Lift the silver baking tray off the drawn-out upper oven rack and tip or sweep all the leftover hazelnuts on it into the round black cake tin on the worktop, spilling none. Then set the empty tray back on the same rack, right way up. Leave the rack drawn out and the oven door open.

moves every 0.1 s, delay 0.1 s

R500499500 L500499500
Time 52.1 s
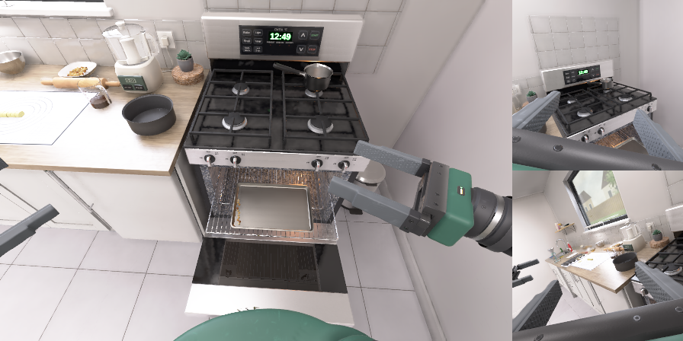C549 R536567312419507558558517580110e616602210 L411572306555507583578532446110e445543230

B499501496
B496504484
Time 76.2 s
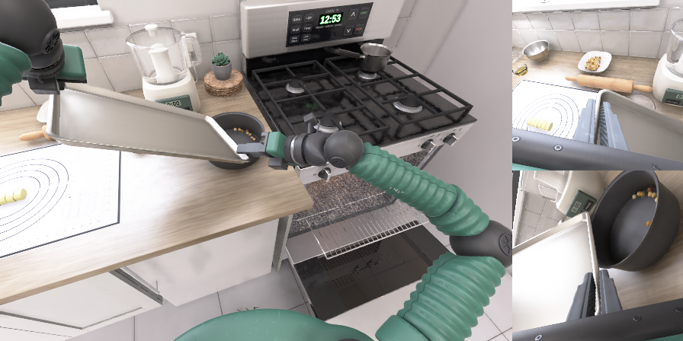C550 R490609361424547546563572531010e606602293 L398562358445559559583530548009e414554250

R497488496513501486500 L480539481509500487500
R496488496513501487500 L482539482509500487500
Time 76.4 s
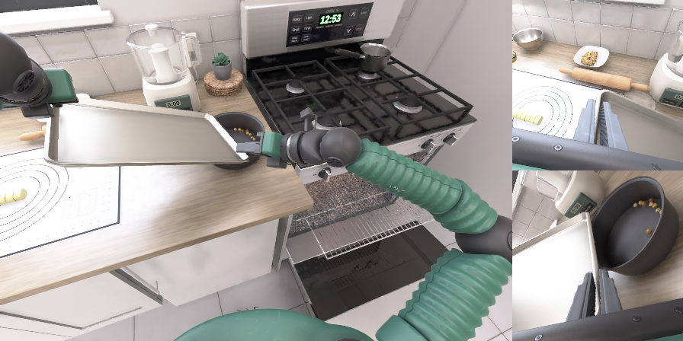C550 R490607361429550550570562536010e605596292 L393570355451559564585517549009e406558241

R495488495513501487500 L484540484509500487500
R494488494513501486500 L486540486508500487500
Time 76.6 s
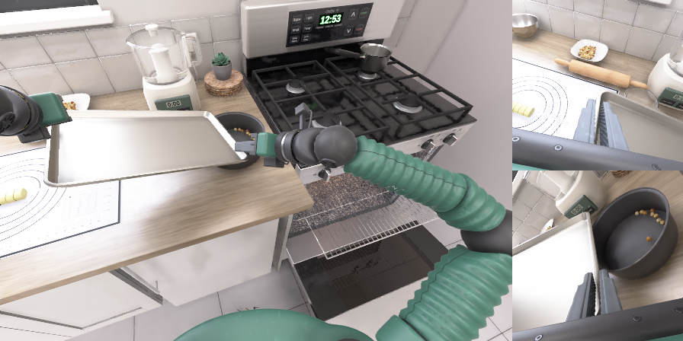C550 R490605360433552553574555539010e603590292 L390577352456559568586508550009e398563233

R494488493512501487500 L488537488508500488500
R494490493511501489500 L491532489507500490500
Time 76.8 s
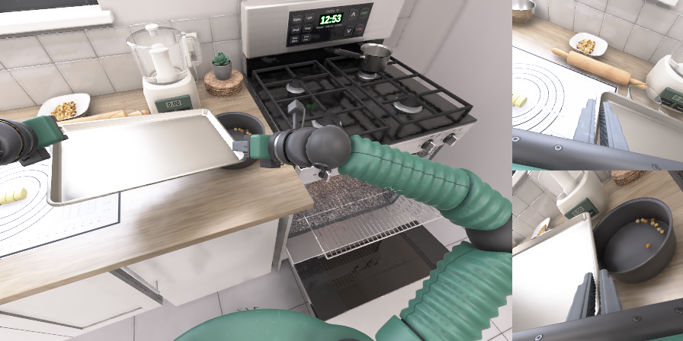C550 R488603359440554558580541544010e600584290 L386588349463557573586492550009e392571226

R495492494509500492500 L494523492505500493500
R497493496506500495500 L497515495502500495500
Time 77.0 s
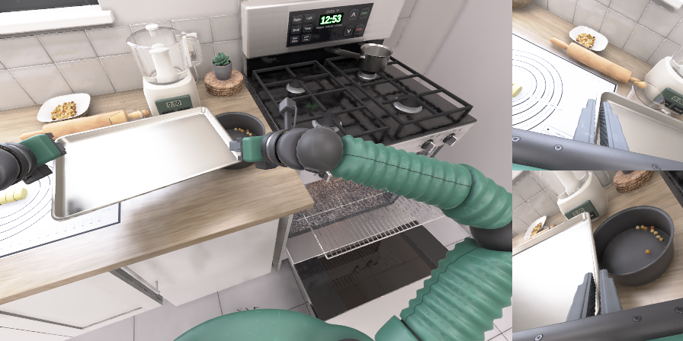C550 R487601358445555562583531546010e597579289 L384595347468555577585482549009e388577221

R500495498504500497500 L500507497
L502501498499500500500
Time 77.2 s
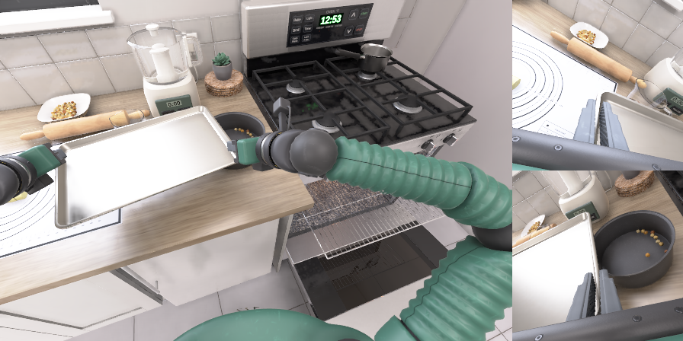C550 R486601357446555564584527547010e596577289 L383599346470554579585477548009e386581219

hold
hold
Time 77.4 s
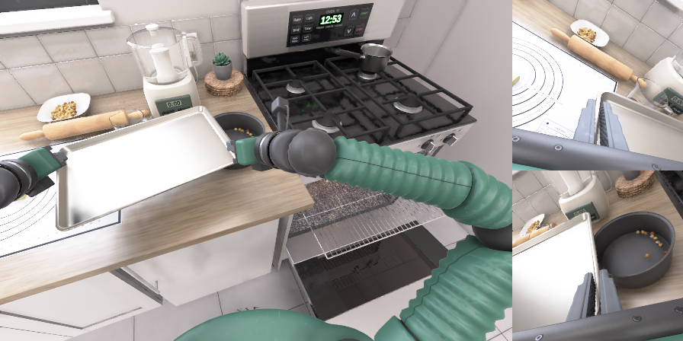C550 R486600357447555564584525548010e596576289 L383600346471554579584475548009e386582218

hold
B498499500
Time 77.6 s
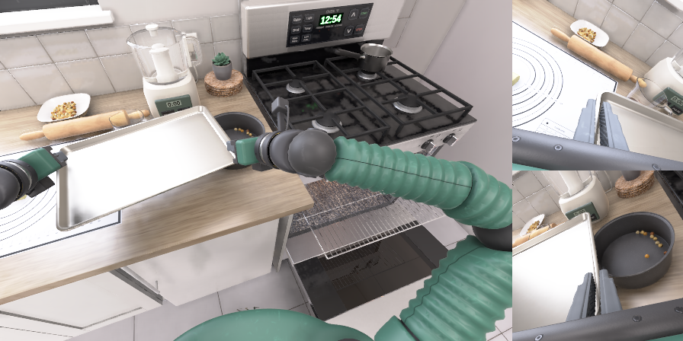C550 R486600357447555564584525548010e595576289 L383600346470553579584475548009e385582218

B491494500
B481488499
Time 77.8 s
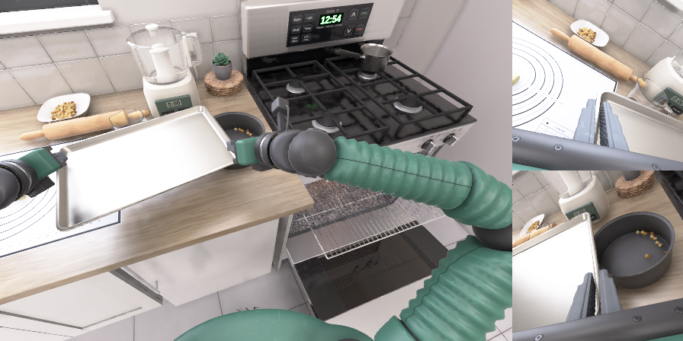C550 R486600357447555564584525548010e596576288 L383600346471554579584475548009e386582218

B471481498
B463476498
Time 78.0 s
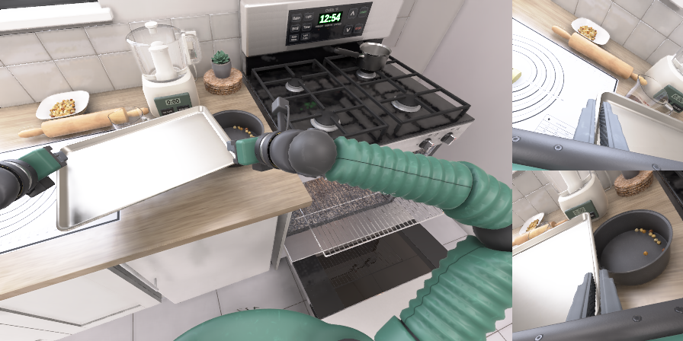C550 R487601356448556564584524548010e597576287 L384601346471554579584475548009e387581217

B457471498
B452468498
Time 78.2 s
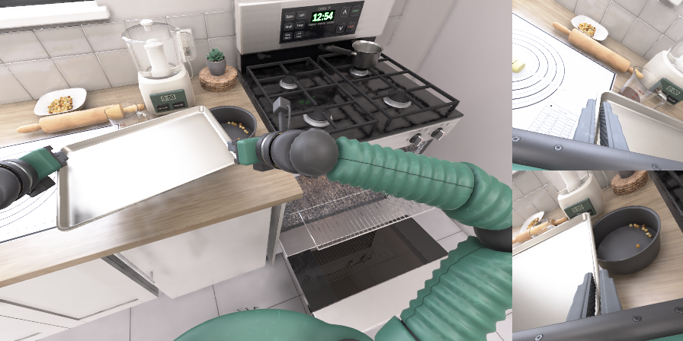C550 R487600357447555564584524548010e597576288 L384600346471554579584475548009e387581218

B448466498
B446466497
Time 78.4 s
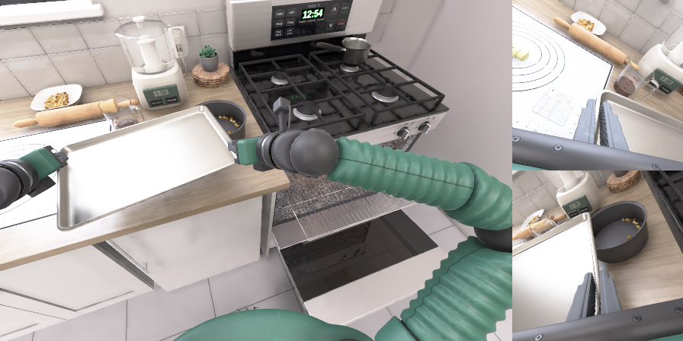C550 R487600357447555564584525548010e597576288 L384600346470554579584475548009e386581217

B447466497
B450468498
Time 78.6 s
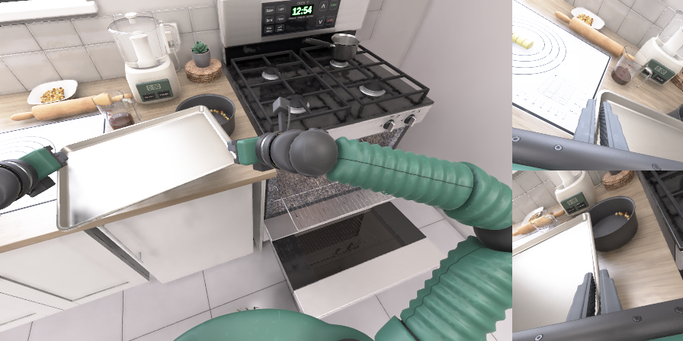C550 R486600357447555564584525548010e596576288 L383600346470553579584475548009e386581218

B454470498
R499499501 B460474498
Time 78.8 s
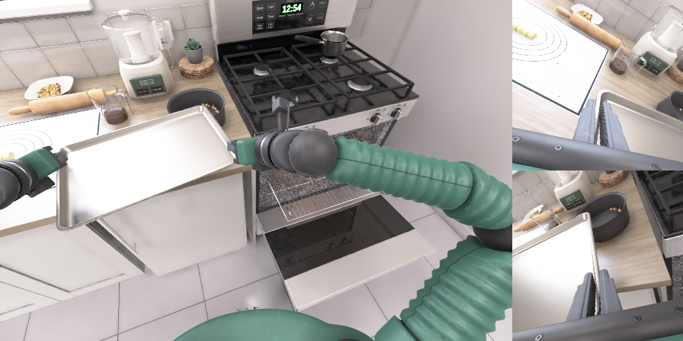C550 R486600357447555565584525548010e595576289 L383600346470553579584475548009e385582218

B468479499
B477485499
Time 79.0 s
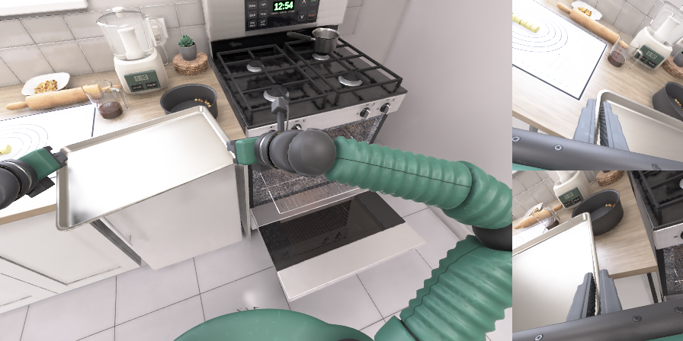C550 R486600357447555565584525548010e594576289 L382600346470553579584475548009e385582218

B486491499
B495496500
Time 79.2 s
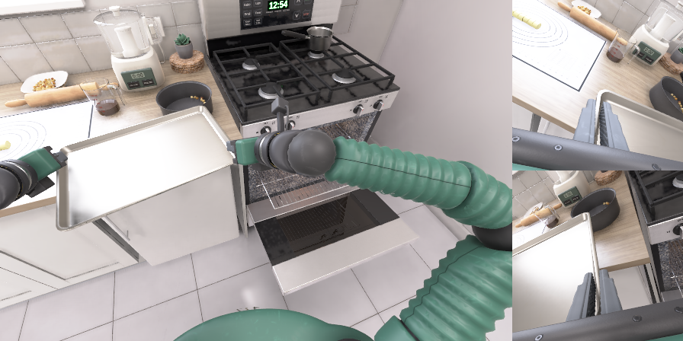C549 R485600357447555565584525548010e594576290 L382600346470553579584476548009e384582219

B501494500
B504487499
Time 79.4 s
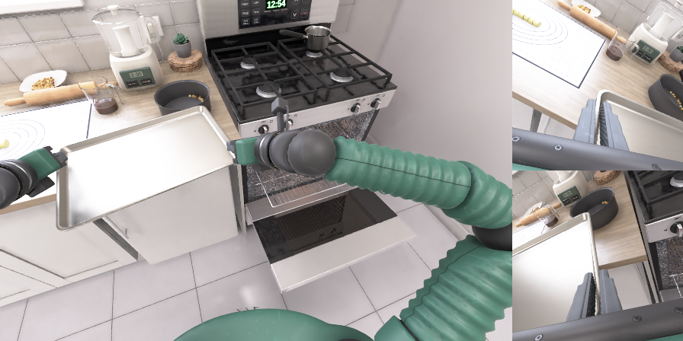C549 R485600357447555565584525548010e594576289 L382600346470553579584476548009e384582219

B505478498
B506469498
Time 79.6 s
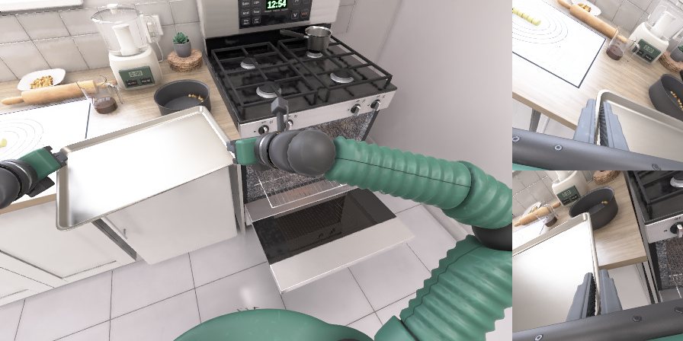C550 R486600357447555565584524548010e597576289 L383601346471554579584475548009e387582219

B507461498
B508455497
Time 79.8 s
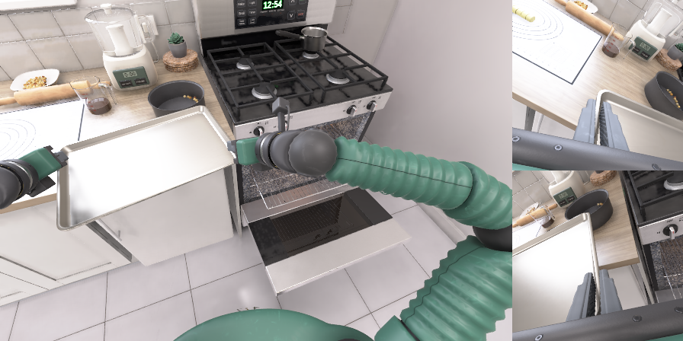C550 R487600357448555565584524548010e598576289 L384601346471554579584475548009e388581219

B510449496
B511444496
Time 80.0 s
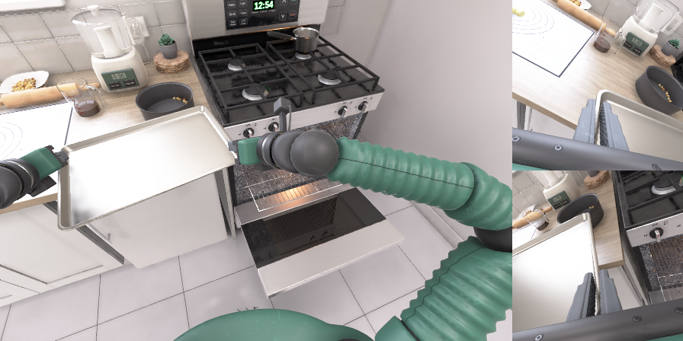C550 R487600357447555565584525548010e598577289 L384600346470553579584475548009e387581218

B512440496
B512437496
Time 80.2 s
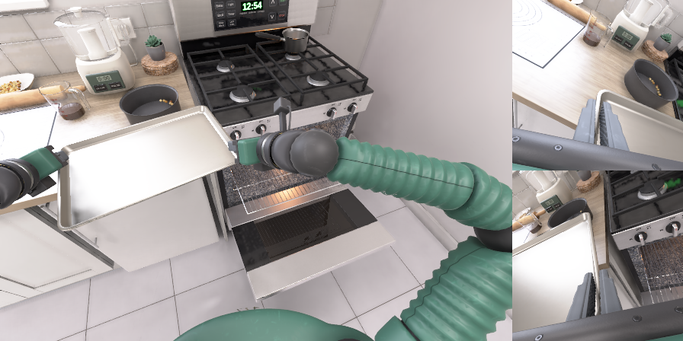C550 R487600357447555565584525548010e597577289 L384600346471554579584475548009e387581218

B512435496
B513433495
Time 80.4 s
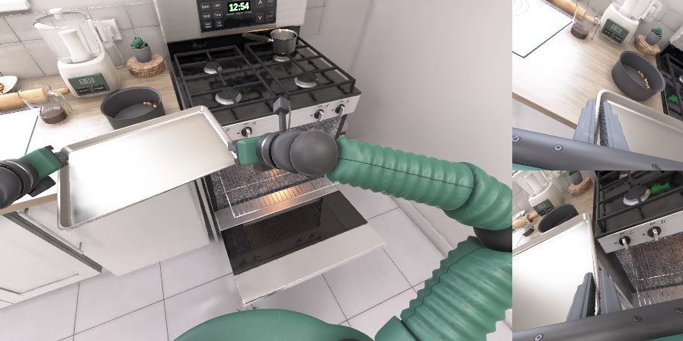C550 R487600357447555565584525548010e597577288 L384600346470554579584475548009e387581218

B513433495
B513434496
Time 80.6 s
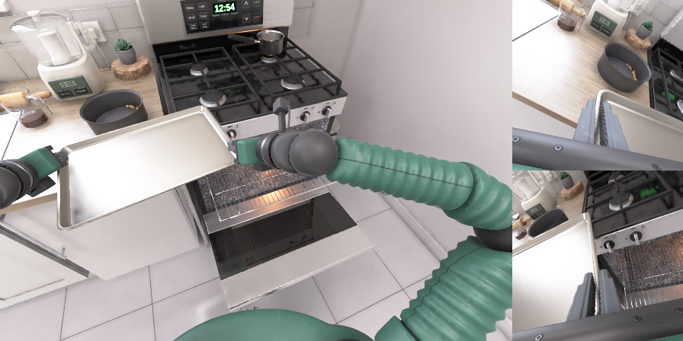C550 R487600357447555565584525548010e596576289 L383600346470553579584475548009e386581218

B512436496
B511438495
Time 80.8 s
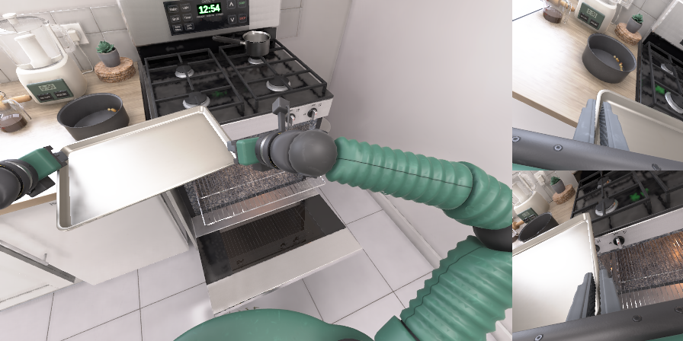C550 R486600357447555565584525548010e595576288 L383600346470554579584476548009e385581218

B511442496
B510448497
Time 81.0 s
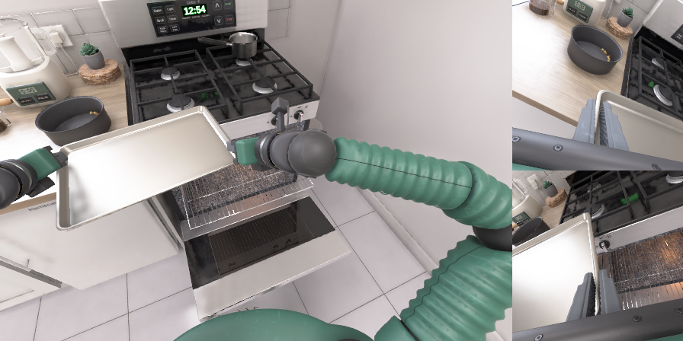C550 R486600357447555565584525548010e595576288 L383600346470554579584476548009e385582218

B509454497
B508461497
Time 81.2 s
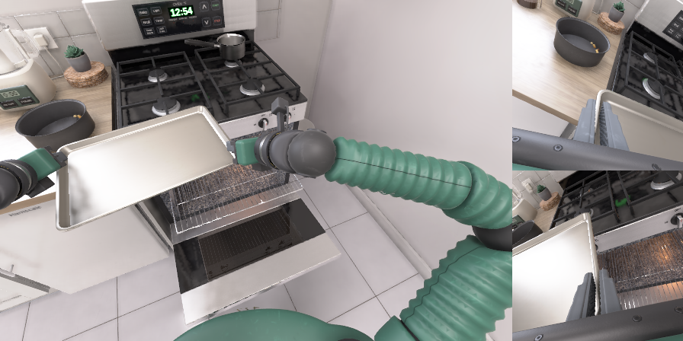C550 R485600357447555565584525548010e594576288 L382600346470553579584476548009e384582218

B506468498
B504476498
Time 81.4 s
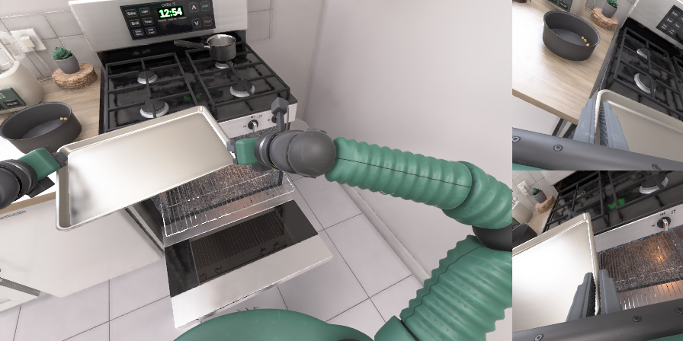C550 R485600357447555565584525548010e594576288 L382600346470553579584476548009e384582218

B503484499
B502493499
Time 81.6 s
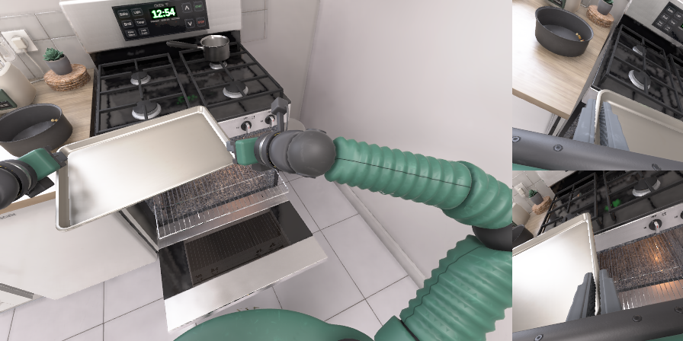C550 R485600357447555564584525548010e593576288 L382600346470553579584476548009e384582217

hold
hold
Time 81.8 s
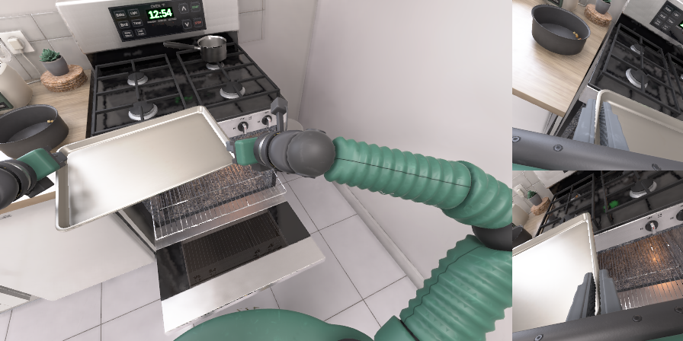C550 R485600357447555565584525548010e593576288 L382600346470553579584476548009e383582217

hold
hold
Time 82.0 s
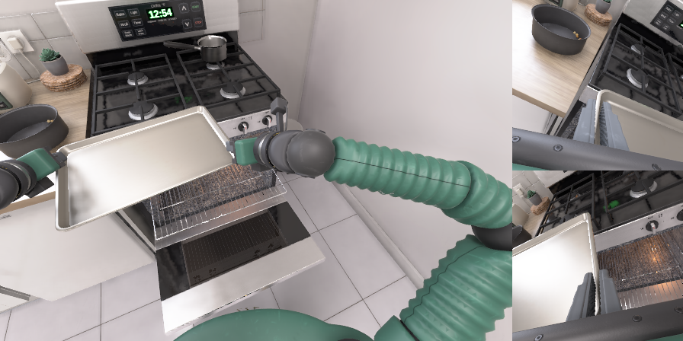C550 R485600357447555565584525548010e595576289 L382600346470554579584475548009e385582218

hold
R506503505502501500500 L506502505498501501500
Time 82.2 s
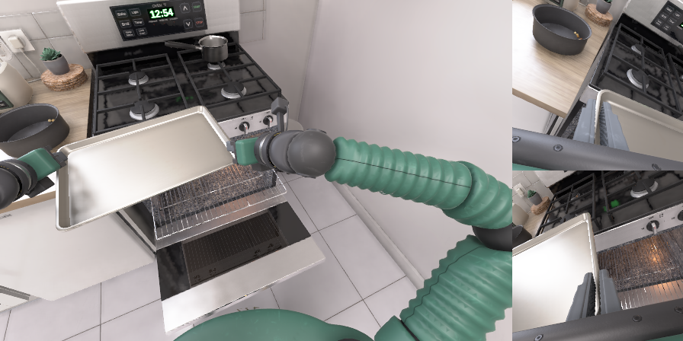C550 R486600357447555565584524548010e596576289 L383600346471554579584475548009e386582218

R509510510502502500500 L509509513498502501500
R515519518 L515518523498502501500
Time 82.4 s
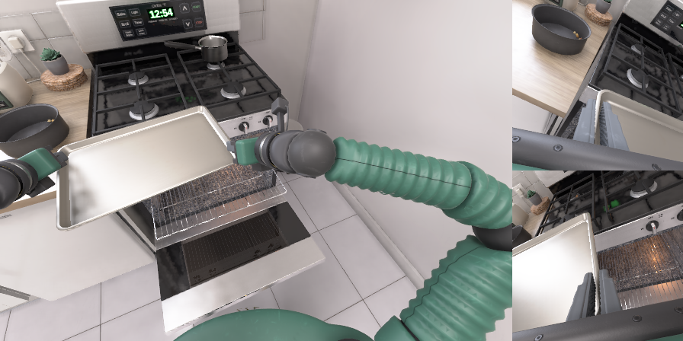C550 R486601358447555565584525548010e596576289 L383601347471554579584475548009e385581219

R519525524502503500500 L519525530498503501500
R523531526502503500500 L522530533498503501500
